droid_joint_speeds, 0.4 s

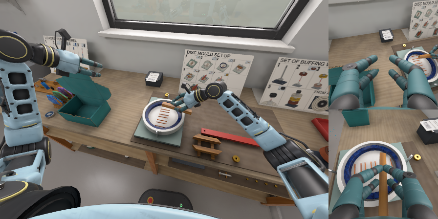R joints 52 30 -51 93 79 -65 61, 544 -1 125, 20 70 -69, 96 -28 0, 0, tips 19 -7 130, 19 6 130, -19 15 131, -19 -16 131. L joints 33 46 14 116 64 -99 89, 522 351 320, 72 -26 -64, -35 -94 0, 24, tips 19 20 131, 19 -20 131, -19 -20 131, -19 20 131. Torso joints 680. Base. Camera 131 10 557, 65 8 -76, 12 -99 0

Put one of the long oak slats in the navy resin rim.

[0.03, -0.35, -0.10, -0.39, 0.03, 0.02, -0.33, 1.00, 0.000, 0.000, 0.000, 0.000, 0.000, 0.000, 0.000, 0.000, 0.000, 0.000, 0.000, 0.000, 0.00, 0.00, 0.00, 0.01, 0.00, 0.00, 0.01, 0.79, 0.000, 0.000, 0.000, 0.000, 0.000, 0.000, 0.000, 0.000, 0.000, 0.000, 0.000, 0.000, 0.000, 0.000, 0.000, 0.000]
